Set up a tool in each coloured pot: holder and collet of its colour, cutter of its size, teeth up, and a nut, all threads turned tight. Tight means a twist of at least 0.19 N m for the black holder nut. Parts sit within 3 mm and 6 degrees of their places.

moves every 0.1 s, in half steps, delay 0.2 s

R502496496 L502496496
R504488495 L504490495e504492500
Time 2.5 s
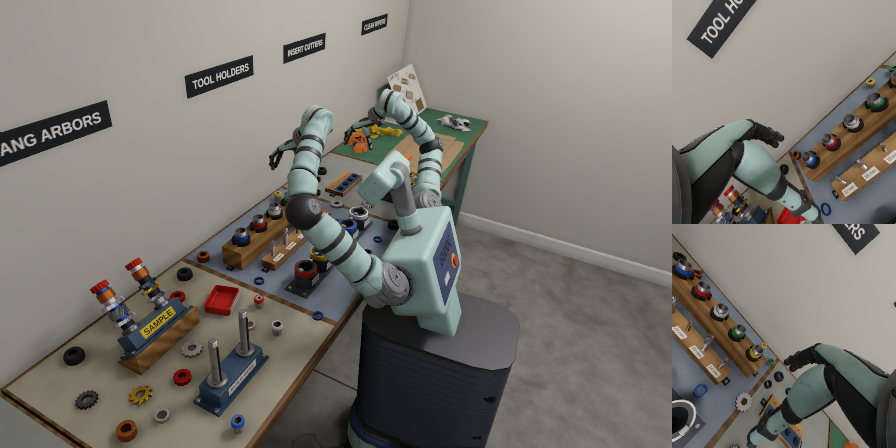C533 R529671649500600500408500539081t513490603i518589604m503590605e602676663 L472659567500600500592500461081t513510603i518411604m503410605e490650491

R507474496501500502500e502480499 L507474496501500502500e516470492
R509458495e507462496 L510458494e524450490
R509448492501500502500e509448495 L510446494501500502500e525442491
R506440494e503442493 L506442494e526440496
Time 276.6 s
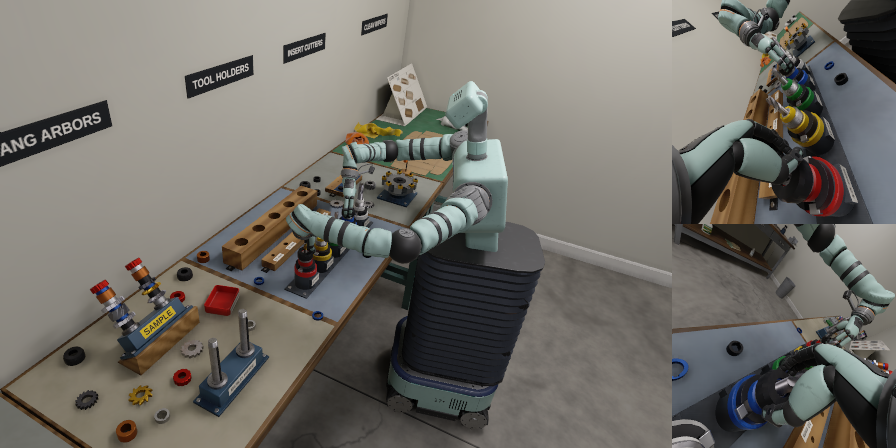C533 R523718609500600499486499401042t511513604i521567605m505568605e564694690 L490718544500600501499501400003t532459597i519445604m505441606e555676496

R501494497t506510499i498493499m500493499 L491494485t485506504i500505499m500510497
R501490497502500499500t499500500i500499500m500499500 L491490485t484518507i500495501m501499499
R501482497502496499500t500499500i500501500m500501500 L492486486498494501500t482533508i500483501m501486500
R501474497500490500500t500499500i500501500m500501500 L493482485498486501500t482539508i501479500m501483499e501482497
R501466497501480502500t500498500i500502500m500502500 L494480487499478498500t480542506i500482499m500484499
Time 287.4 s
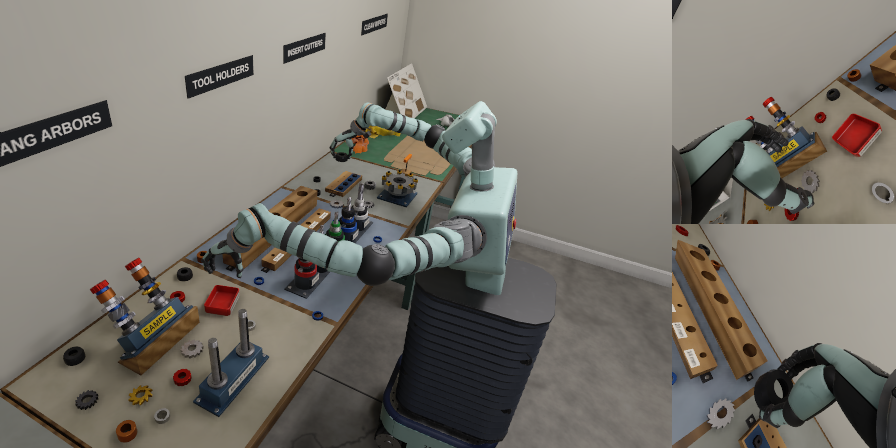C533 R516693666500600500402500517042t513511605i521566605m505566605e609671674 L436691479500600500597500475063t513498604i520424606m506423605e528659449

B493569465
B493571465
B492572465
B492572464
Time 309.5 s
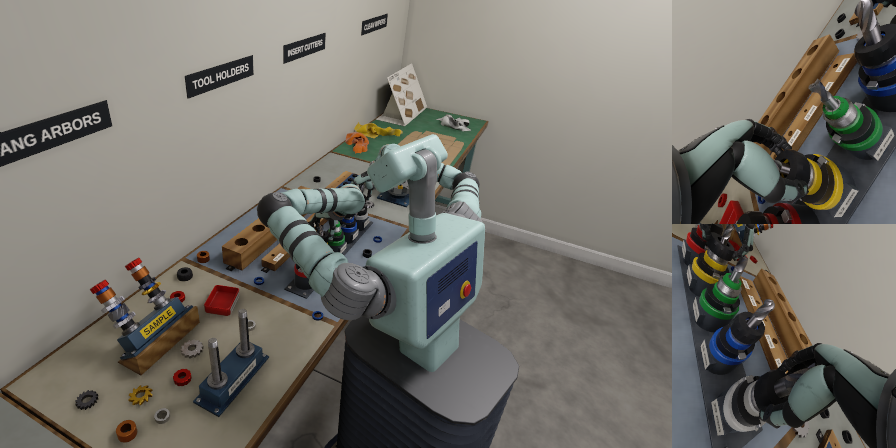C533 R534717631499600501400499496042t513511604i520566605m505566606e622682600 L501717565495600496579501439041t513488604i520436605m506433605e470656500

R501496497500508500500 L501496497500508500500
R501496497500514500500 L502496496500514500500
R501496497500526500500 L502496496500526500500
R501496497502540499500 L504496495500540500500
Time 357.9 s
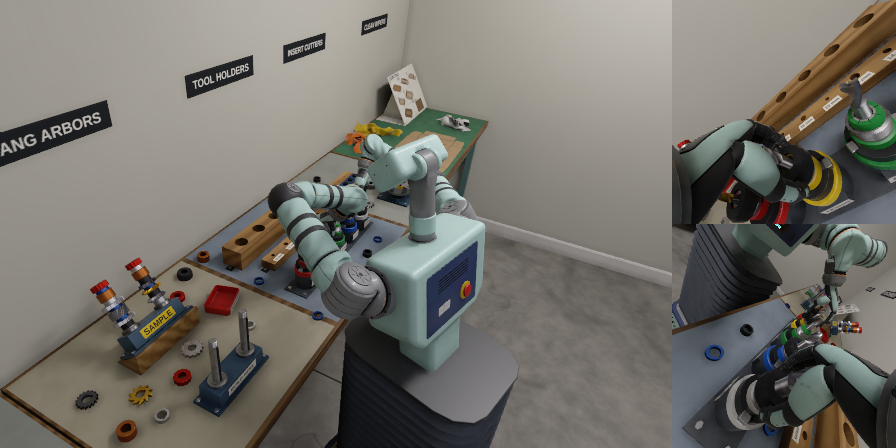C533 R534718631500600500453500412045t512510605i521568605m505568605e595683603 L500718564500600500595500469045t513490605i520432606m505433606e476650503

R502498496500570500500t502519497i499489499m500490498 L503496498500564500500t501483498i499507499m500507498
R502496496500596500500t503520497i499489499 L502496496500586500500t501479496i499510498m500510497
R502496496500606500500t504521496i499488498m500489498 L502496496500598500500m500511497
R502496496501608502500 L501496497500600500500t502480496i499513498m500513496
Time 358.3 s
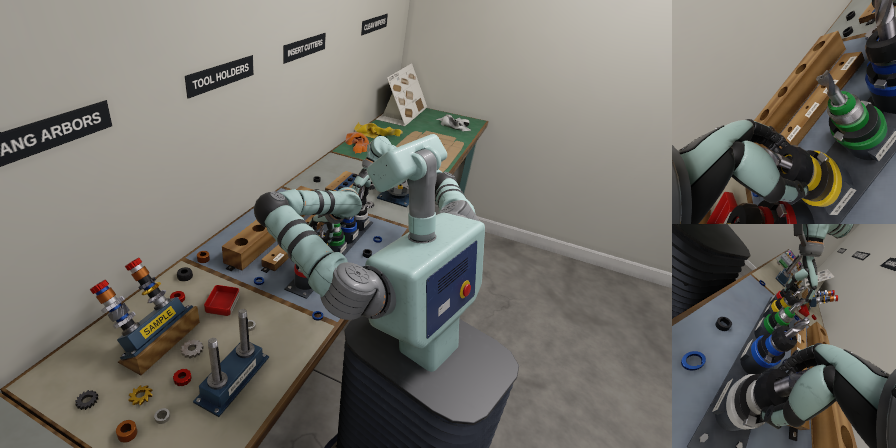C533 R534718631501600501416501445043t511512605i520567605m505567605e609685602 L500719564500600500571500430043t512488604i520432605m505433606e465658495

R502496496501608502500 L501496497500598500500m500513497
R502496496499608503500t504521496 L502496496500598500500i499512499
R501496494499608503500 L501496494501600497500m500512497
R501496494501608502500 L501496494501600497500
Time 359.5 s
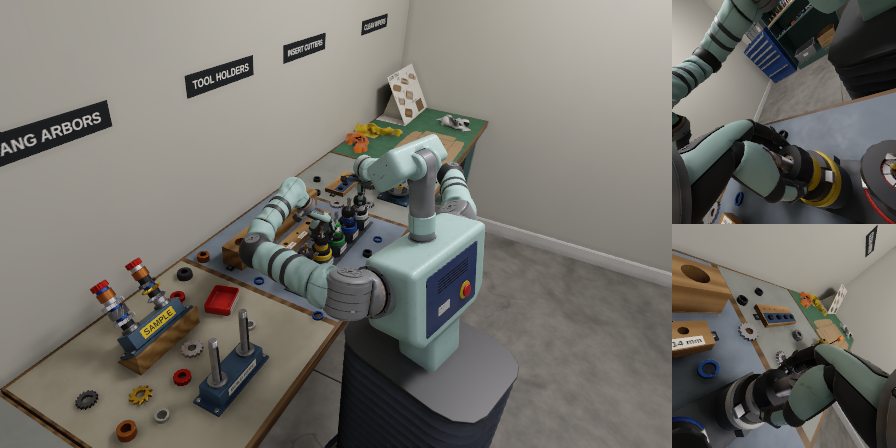C533 R535719631500600499520501598042t512511605i521566605m505565605e608675603 L500719564500600499402500481042t513488604i520433605m505434605e459682490

R501494497 L501494494501556502500
L501494494501520502500t497479496m501510497
L499494494501504502500
Lt495478495
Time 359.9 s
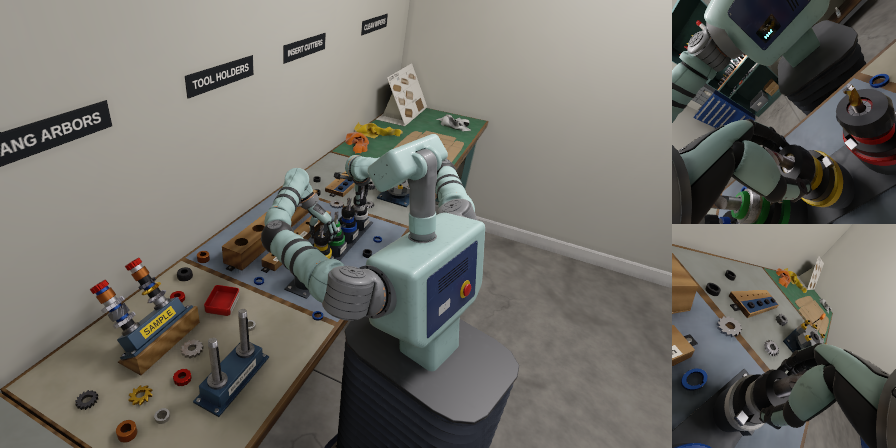C533 R535718631500600499538501593042t512510605i520565605m505565605e600673604 L500719564501600500406501534042t517489605i519433605m504435605e472679503

Rt504517497i499492499m500494498 Lt496484497i500509499m501507498
Rt501506500i500497500m500498500 L500496496500498500500t500495500i500503500m500503500
R500496496501496502500t500499500i500501500m500501500 L501496494500494500500t503501500i499500500m499500500e503510501
R500496496501484502500t500499500i500501500m500501500 L501496494500484500500t503502500i499499500m499500500e494518494
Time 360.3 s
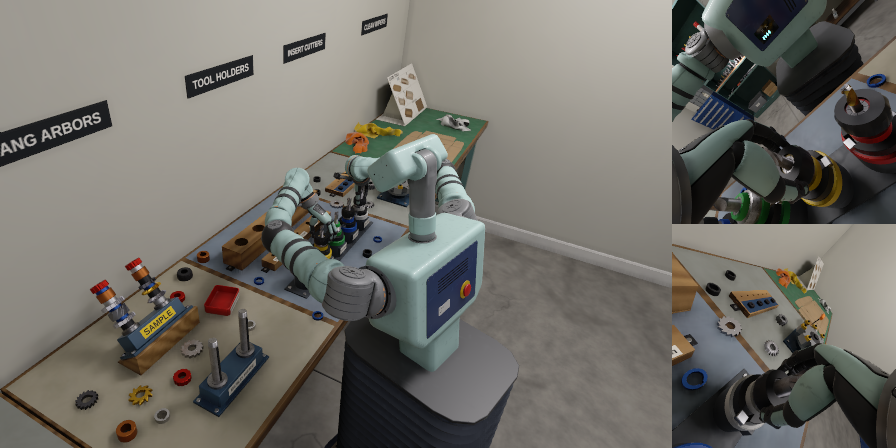C533 R534718631501600499538500593043t512510605i520566605m504565605e600673604 L500719564501600500406501534043t513489604i520433606m505434605e472679503

R501496497502468499500t500498500i500502500m500502500 L500496496500470500500t503502500i499498500m500499500
R501498497502442499500t500498500i500502500m500502500 L500498496498440501500t502502500i500497500m500498500
R501498497500416500500t500496500i500505500m500505500 L500498496499412503500t500503500i500495500m500494500
R501496494500404500500t501498500 L500496496501400502500t498502500i500497500m501495500
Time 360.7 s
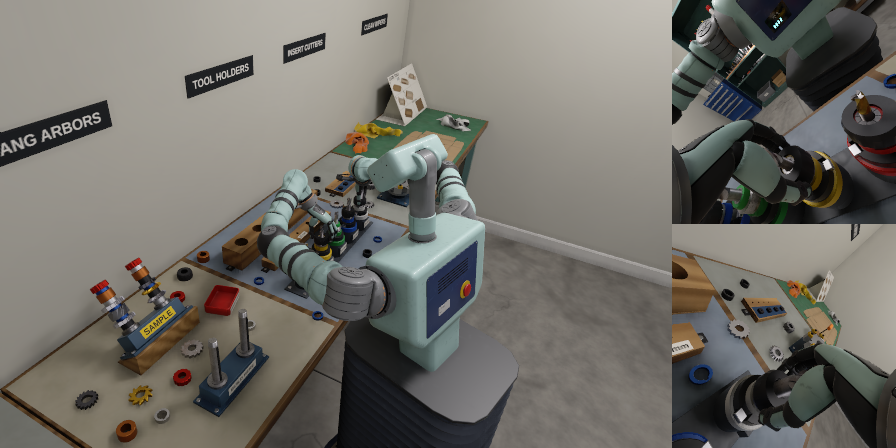C533 R534718631501600499520500598047t511508605i520568605m504567605e603674604 L500718564500600499401500516047t516492605i519432606m504433606e469682500

R501496494501402502500t501499500m501504500 L500496496502398499500t497501500
R501498497499402503500t501501500 L501498497502398499500i501500500
R502498499499402503500m501501500 L501498497502398499500e468488456
R502498499501404502500 L501496497502398499500
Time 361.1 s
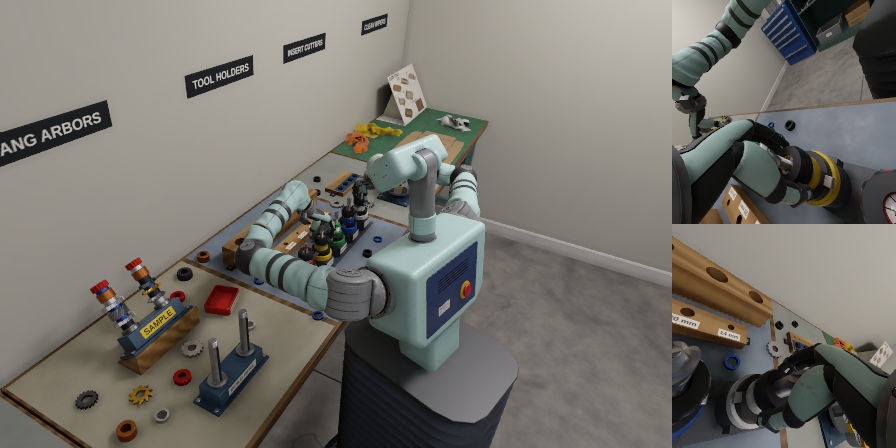C533 R534718631501600499443501582054t512506605i520572605m505572605e622676600 L500719564499600499423499436054t514494605i519428606m505428606e455684484

R501498497501404502500 L501496497502398499500
R502498499498402501500 L501496497502398499500t499500500
R502498499498402501500 L502496499502398499500
R501498497501402502500 L500496500500398500500
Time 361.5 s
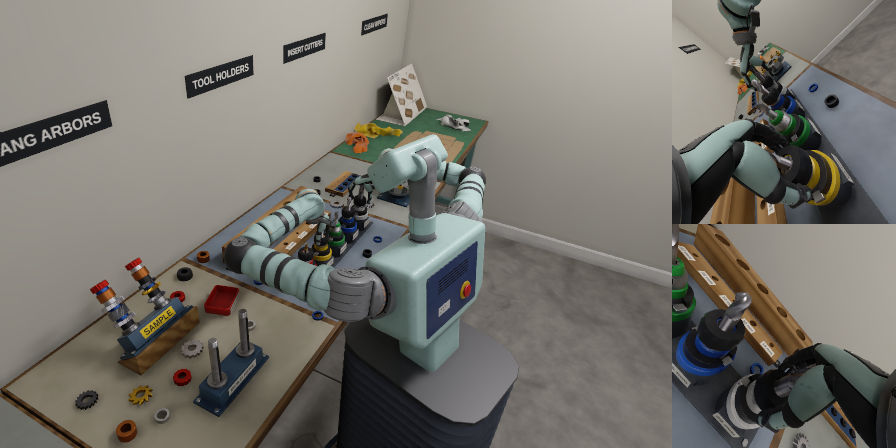C533 R534718631501600500405501531053t512506605i520572605m506572605e625677599 L500719563500600499480499402054t514494605i520428606m505428606e452678480

R501498497501402502500 L499498498500398500500
R501498497500402500500 L501496497500398500500
R501498497500402500500 L501496497498398501500
R501498497500402500500 L501496497499398503500e582430564
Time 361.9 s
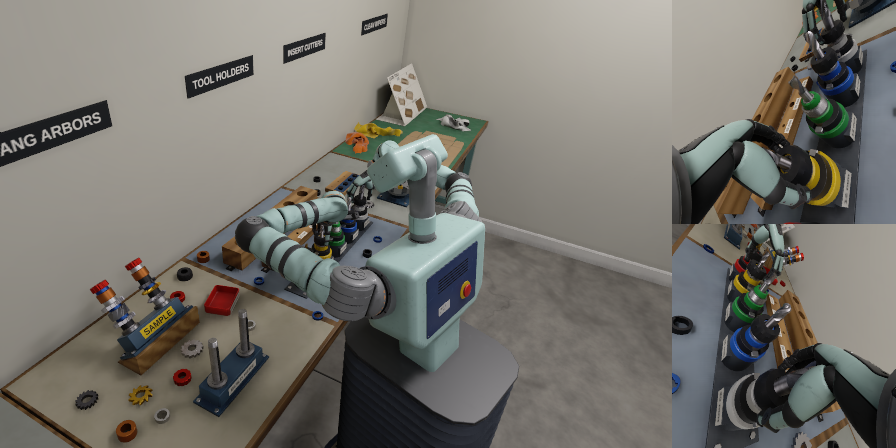C533 R534718631500600500413500450053t512506605i520572605m506572605e611685602 L500719564501600500562499422054t513494605i520428606m505428606e461665493

R501498497500410500500 L501494497499404503500
R501498497502444499500 L501494497501438502500
R501498497502480499500
L501496497
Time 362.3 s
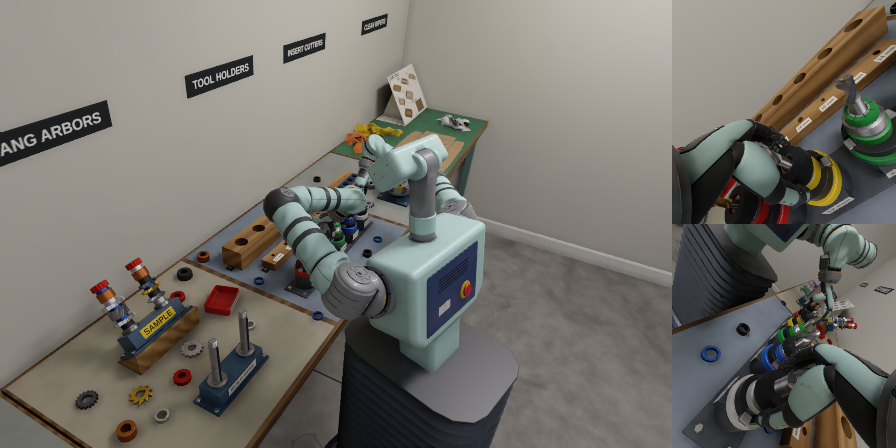C533 R534718631499600500458499409053t512506605i520572605m506572605e593683603 L500719564500600501597501475054t513494605i520428606m505428606e476652503

hold
Rt500502500i500497500m500497500 Lt500497500i500502500m500503500
Rt500505500i500494500m500495500 Lt500495500i500504500m500505500
Rm500495500
Rt500504500i500495500m500495500 Lt500495500i500504500m500505500
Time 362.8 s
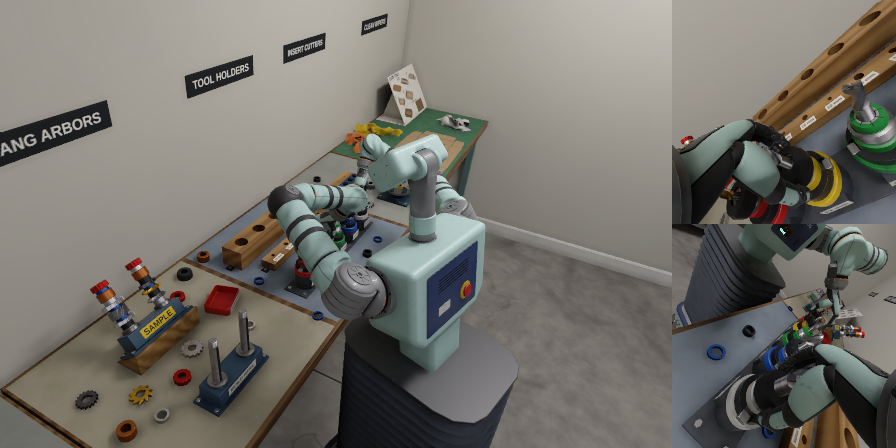C533 R534718631499600500459500409051t512507605i520571605m506571605e593683603 L500718564500600501597501476052t513493605i520429606m505429606e477652504

Rt500499500i499500500m500499500 Lt500496500i500505500m500501500
Rt501507499i499496500m500497499 Lt500497500i500502500m500502500
Rt501516498i499493499m500493498 Lt500489499i499505499m500506498
Rt501521497i499489499m500490498 Lt501481497i499508498m500510497
Lt501479496i499510498m500510497
Rt501521496i499488498m499488497 Lt502479496i499511499m500511498
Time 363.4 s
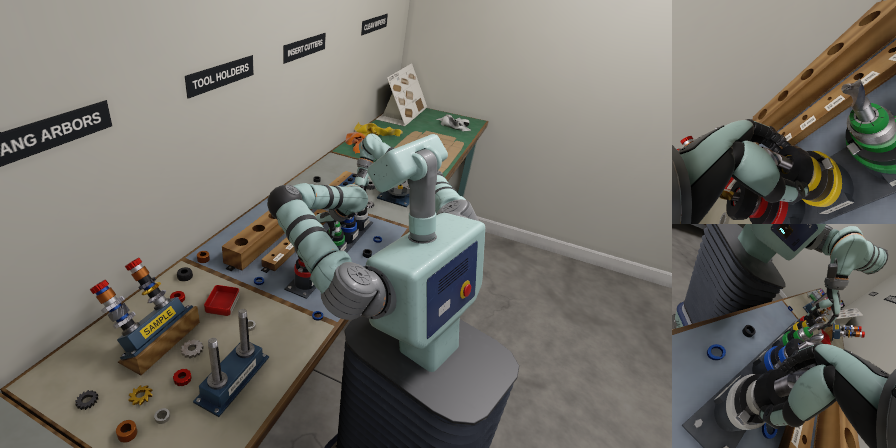C533 R534718631499600500459500409043t513512604i520567605m506567605e593683603 L500718564500600501597501476043t513489605i520433605m505433605e477652504

Li499511499
R501498497500502500500 L501496497500502500500
R501498497500504500500 L501496497500504500500m500511497
R502498496500508500500 L501498497500508500500
R502496496500514500500 L501498497500514500500
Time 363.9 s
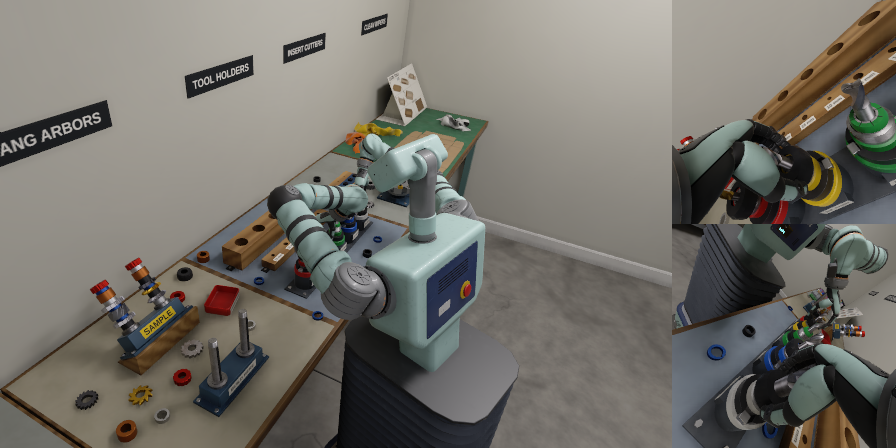C533 R534718631500600500458500409042t512512605i520567605m505567605e593683603 L500718564500600501597500475042t513488604i520433605m505433605e476652504

R501496497500526500500 L502496499500526500500
R501498497500540500500 L502496499500538500500
R502498496500562500500 L501498497500556500500
R501498497500580500500 L501498497499574498500t499479496
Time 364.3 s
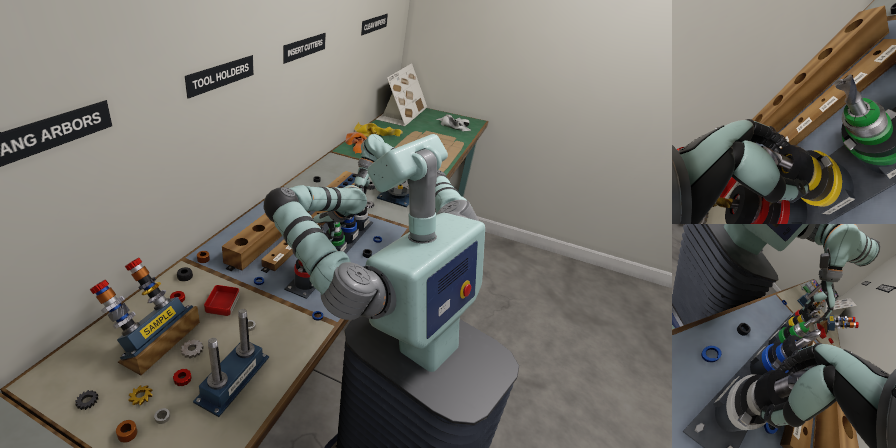C533 R534718631500600500448500414042t512512605i521566605m505567605e596684603 L500718564500600500593500464042t514488605i520433605m505433605e473654502

R502496499501588502500 L501496497500580500500
R502496499499590503500 L502498496500580500500
R502496499499590503500 L503498498500582500500t495479496m501510498
R503496498501590502500 L501498497502576499500
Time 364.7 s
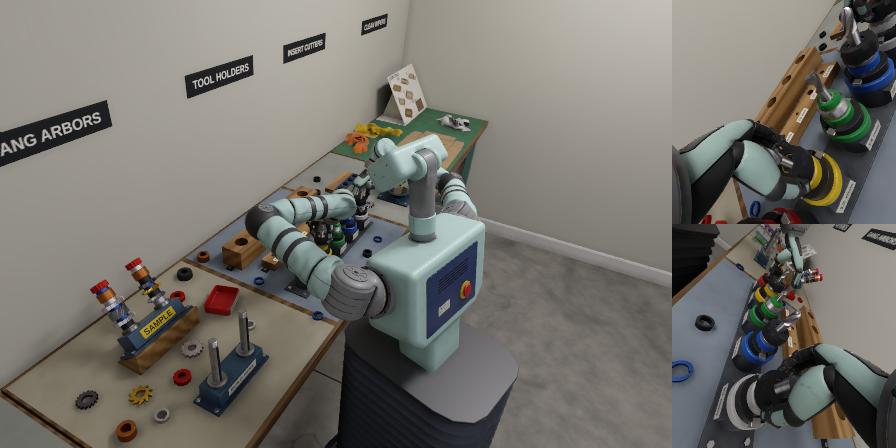C533 R534718631501600501407501462042t512511604i521566605m505566605e616684601 L500718564500600500558500419042t517488605i520432605m504434605e459666491

R501496497501590502500 L498498497502548499500t491480496
R501498497498588501500 L497498495500518500500
R502498499498590501500e506484499 Lt488482495i499508499m500512497
R502496499501584502500t505521496i498489499m500489498
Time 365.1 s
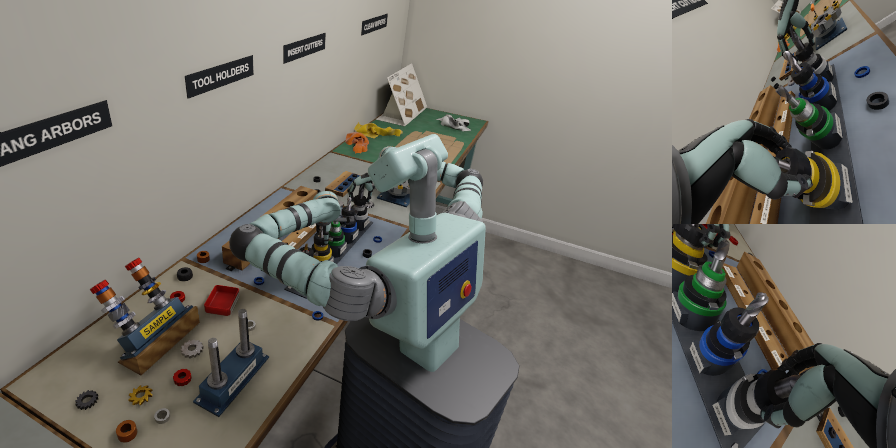C533 R534718631501600501402501521042t511511604i521566605m505567605e624678599 L501718564500600501519501402039t520486605i520435605m505433605e454672485

R502496499501554502500 L493498497t487482495
Rt508521496
Lt486482495i500507499m501512497
R500496496501502502500
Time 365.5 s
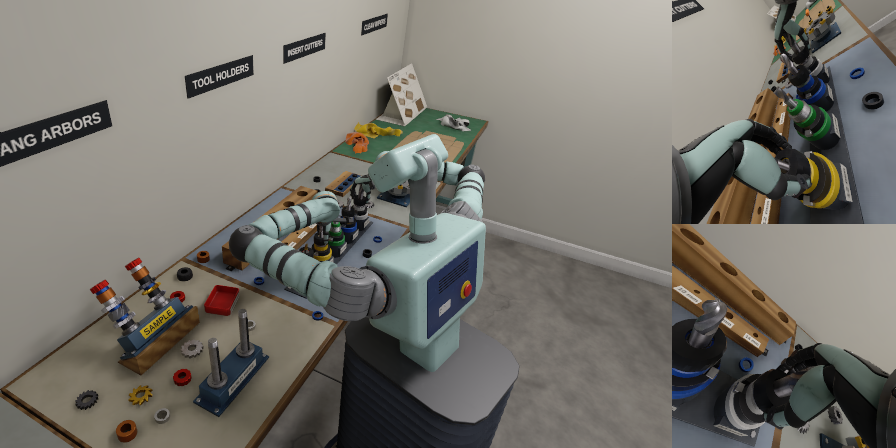C533 R534718631500600500428500570041t508512604i521566605m505566605e624675599 L501718564500600501517500402039t519486604i520436605m505433605e454672485

Rt509521496
hold
R499496494500506500500
R499498494500536500500t510521496i497488498
